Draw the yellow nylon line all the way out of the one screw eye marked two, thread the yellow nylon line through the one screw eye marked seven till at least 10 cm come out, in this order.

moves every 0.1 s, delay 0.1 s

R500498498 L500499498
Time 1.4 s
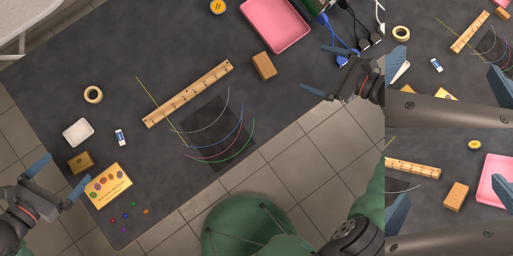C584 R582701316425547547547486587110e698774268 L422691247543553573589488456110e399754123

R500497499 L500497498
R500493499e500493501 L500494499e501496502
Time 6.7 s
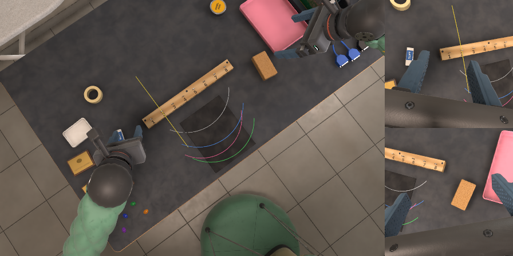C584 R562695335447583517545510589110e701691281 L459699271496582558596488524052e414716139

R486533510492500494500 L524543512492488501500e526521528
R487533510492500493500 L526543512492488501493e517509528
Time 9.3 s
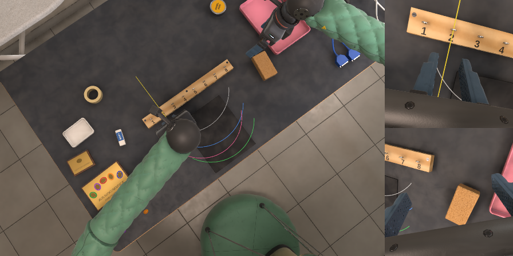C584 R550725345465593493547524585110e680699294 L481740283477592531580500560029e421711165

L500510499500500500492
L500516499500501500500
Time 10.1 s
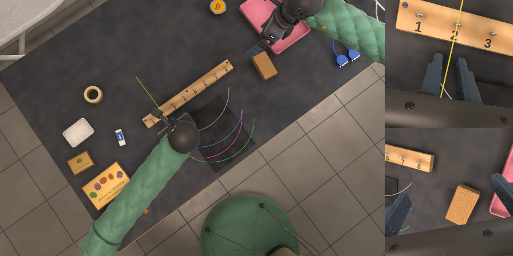C584 R550725345465593493547524585110e680699294 L481751283477592530580500560018e423715163

L500498499500500500482
hold
hold
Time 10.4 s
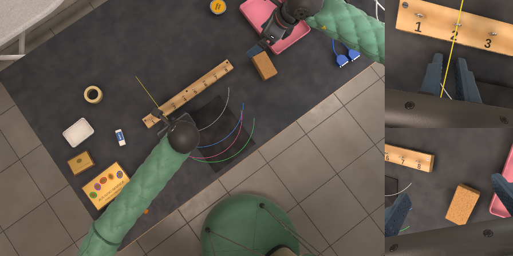C584 R550725345465593493547524585110e680699294 L481751283477592530580500560018e423715163

hold
hold
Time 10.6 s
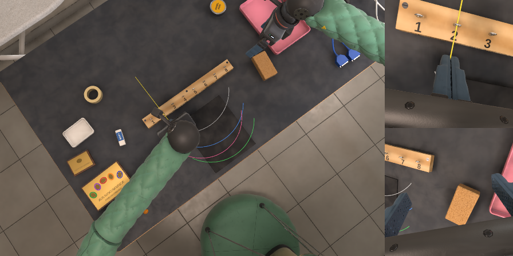C584 R550725345465593493547524585110e680699294 L481751283477592530580500560000e423715163

hold
L497498502
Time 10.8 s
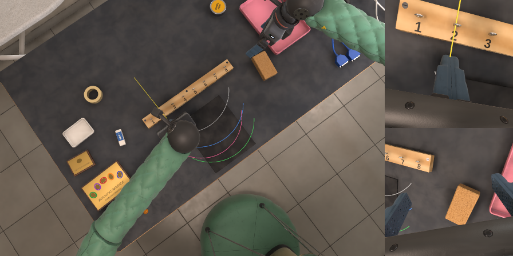C584 R550725345465593493547524585110e680699294 L481751283477592530580500560000e423715163

L495497505500500499500
L496495504497500497500
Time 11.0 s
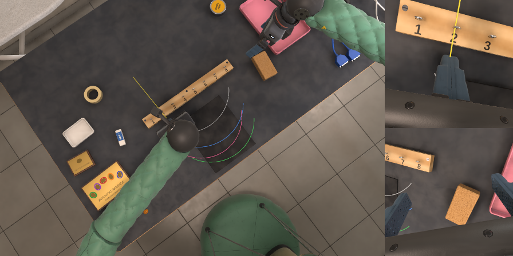C584 R550725345465593493547524585110e680699294 L481751284477593530580500560000e423715163

L498494501495500496500
L501495497497500497500
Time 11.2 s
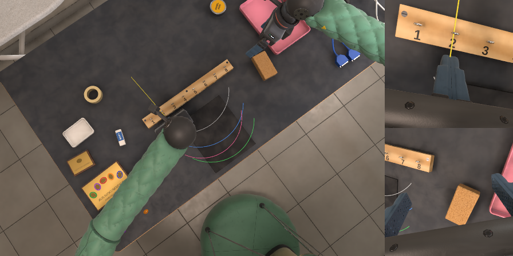C584 R550725345465593493547524585110e680699294 L480750285480594527580500560000e423714165

L505498492
L510498485
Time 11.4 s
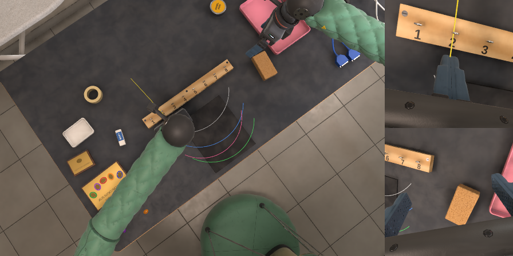C584 R550725345465593493547524585110e680699294 L480750284481595526580500560000e423714165

L514498480
L518498475
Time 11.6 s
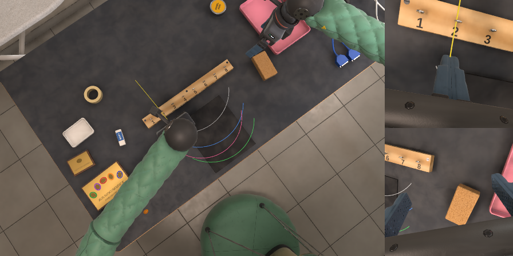C584 R550725345465593493547524585110e680699294 L483750281481595526580499560000e423715164

L521497471
L522496469
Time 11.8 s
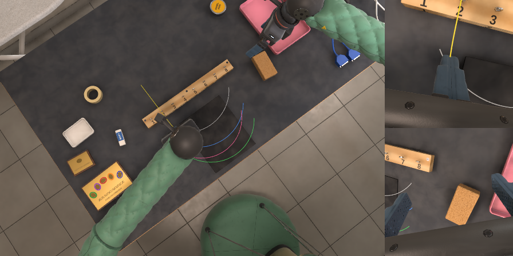C584 R550725345465593493547524585110e681699294 L487749275481595526580499560000e423716161

L522496469e495496497
L521496470e490487501
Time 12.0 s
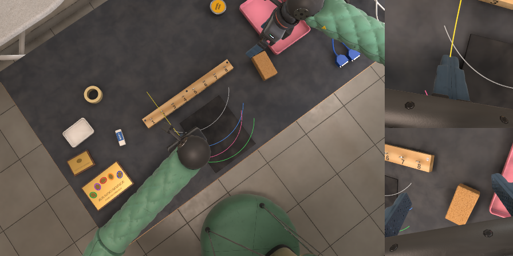C584 R550725345465593493547524585110e680699294 L493749267481595526580499560000e422717159

L521495470e493490500
L522496469e493487503
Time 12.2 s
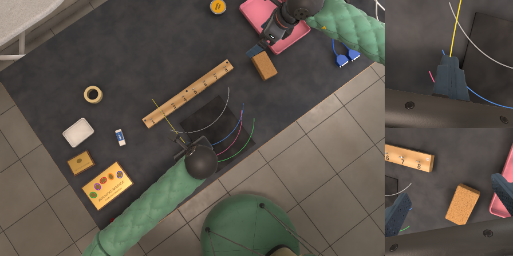C584 R550725345465593493547524585110e680699294 L496748263481595526580499560000e421715159

L522496469e494488504
L519497473e498495502
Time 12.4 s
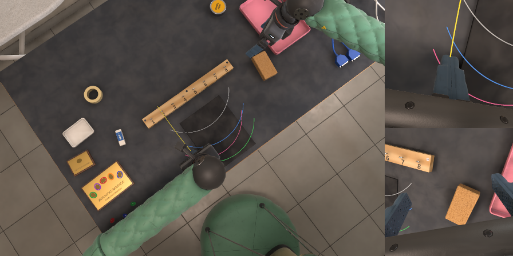C584 R550725345465593493547524585110e680699294 L501747256481595527580499560000e419712158

L516498477e498494504
L512499483e496489506
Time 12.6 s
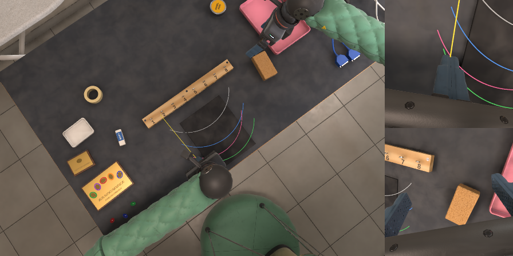C584 R550725345465593493547524585110e680699294 L505747250481595526580499560000e418711158

L507499489e496489507
Le498494504
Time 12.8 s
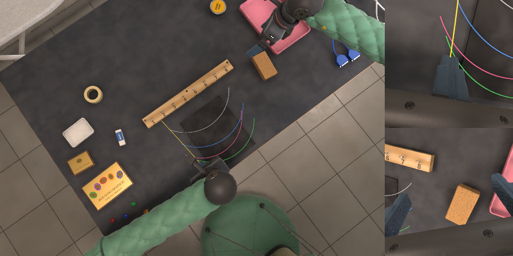C584 R550725345465593493547524585110e680699294 L508747248481595526580499560000e417709159

hold
L500498499
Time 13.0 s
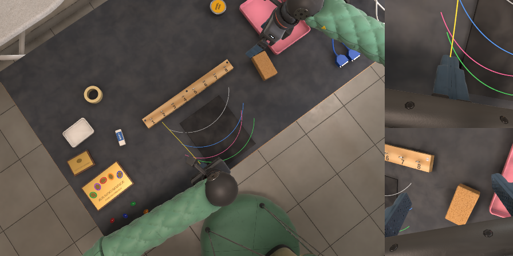C584 R550725345465593493547524585110e680699294 L508747247481595526580499560000e416707160

hold
hold
L503498501500501500500
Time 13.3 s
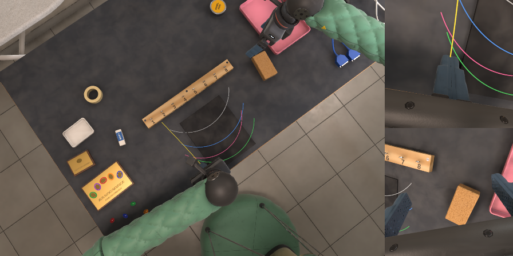C584 R550725345465593493547524585110e680699294 L508747247481595526580499560000e416707160

L508498505
L514497509500502500500
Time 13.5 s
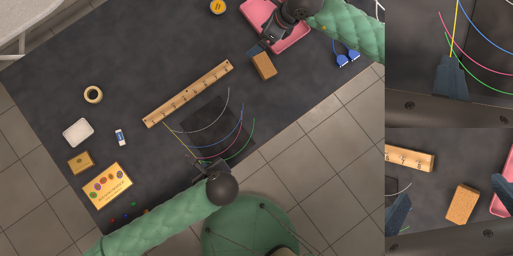C584 R550725345465593493547524585110e680699294 L509747248482595526581499559000e417707161

L520496513500503500500
L527495518500504500500e516494535
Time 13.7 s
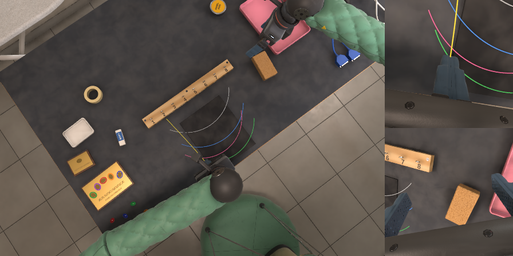C584 R550725345465593493547524585110e680699294 L512747250482595526582500558000e419708164

L533495522500504500500e516481546
L535496524500504500500e520483545
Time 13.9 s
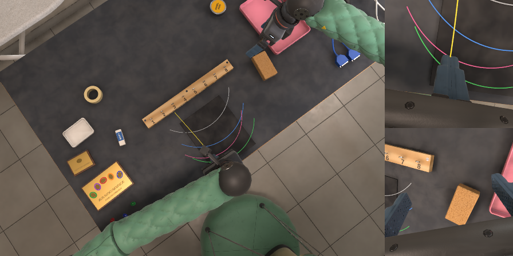C584 R550725345465593493547524585110e680699294 L519746255483595526583500555000e422707171

L536496526500504500500e527494541
L537498525500503500500e531502537
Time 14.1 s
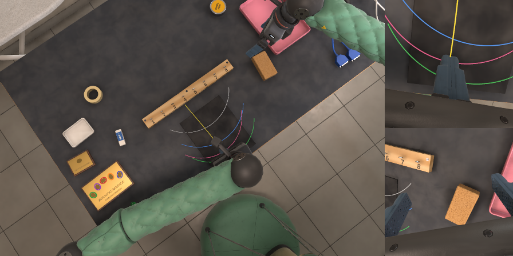C584 R550725345465593493547524585110e680699294 L527745260483595527585500553000e426703181

L537499525500502500500e533504534
L536500524e533504531
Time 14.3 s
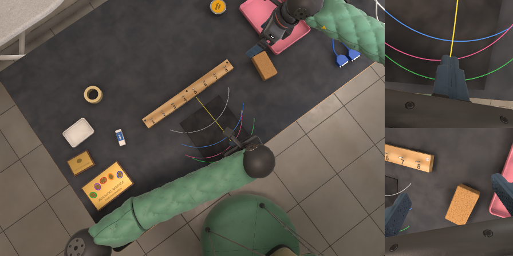C584 R550725345465593493547524585110e680699294 L537745268484595527586501551000e436703193

L535501523e532503529
L528501519
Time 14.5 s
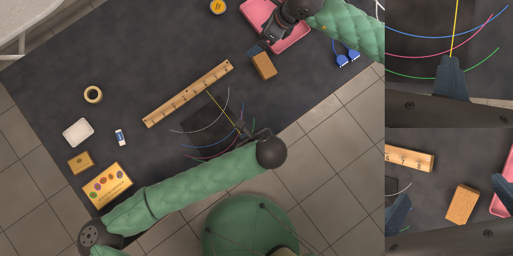C584 R550725345465593493547524585110e680699294 L543746272484595526586501551000e440704196

L522500515
L515500510
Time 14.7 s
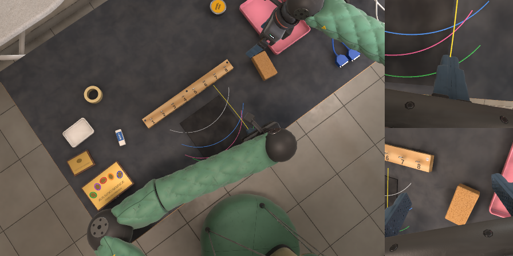C584 R550725345465593493547524585110e680699294 L549746276484595526586501551000e446704201

L510499506
hold
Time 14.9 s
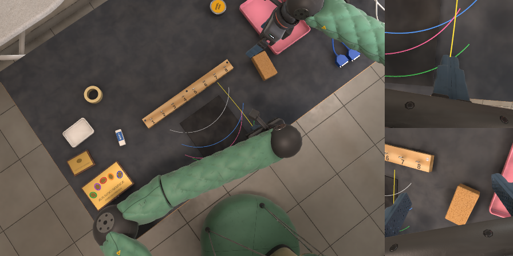C584 R550725345465593493547524585110e680699294 L552747278484595527586501551000e449704204

L501499499
hold
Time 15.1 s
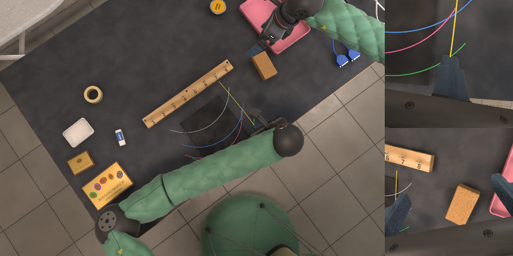C584 R550725345465593493547524585110e680699294 L552747279484595527586501551000e451704205

hold
L499500502
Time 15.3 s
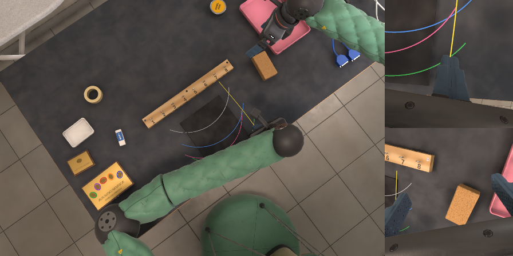C584 R550725345465593493547524585110e680699294 L552747279484595527586500551000e451705205

L498501505
L497502507
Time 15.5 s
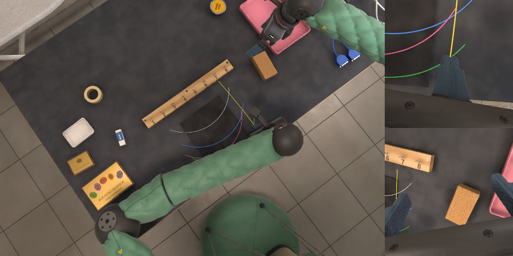C584 R550725345465593493547524585110e680699294 L552747280484595527586500551000e451705205

L497502507
L496500507
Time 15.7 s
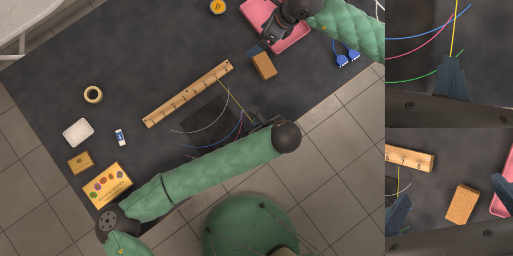C584 R550725345465593493547524585110e680699294 L551748282484595527586501551000e451704205

L495499508
L494499508
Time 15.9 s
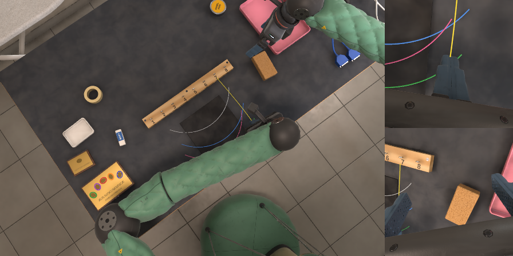C584 R550725345465593493547524585110e680699294 L550748283484595527586500551000e451704205

L493499507
L492499508
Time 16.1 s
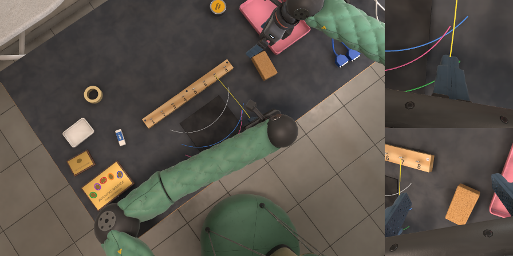C584 R550725345465593493547524585110e680699294 L549749285484595527586500551000e451704205

L492499509
L489500513
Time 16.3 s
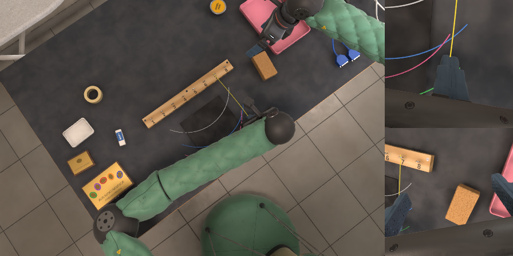C584 R550725345465593493547524585110e680699294 L547749288484595527586500551000e450703205

L485500517
L483500519
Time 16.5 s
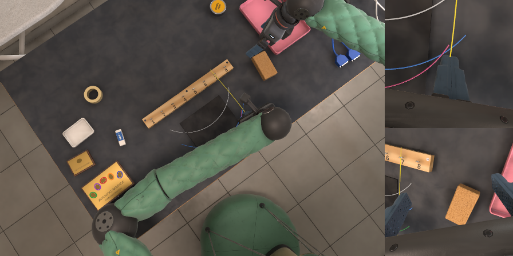C584 R550725345465593493547524585110e680699294 L545749291484595527586500551000e449702206

L483501521
L482501522
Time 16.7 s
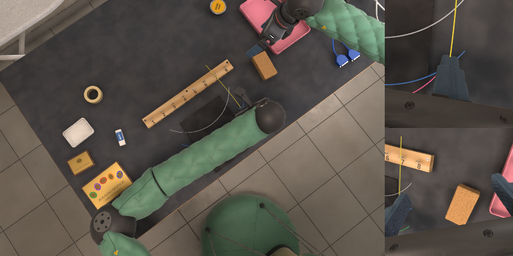C584 R550725345465593493547524585110e680699294 L541749296484595527586501551000e449701206

L482500522
L482499522
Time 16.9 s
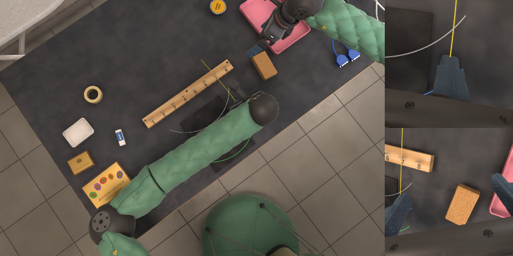C584 R550725345465593493547524585110e680699294 L537750301484595527586501551000e448700206

L482499523501500500500
L484499520502500501500
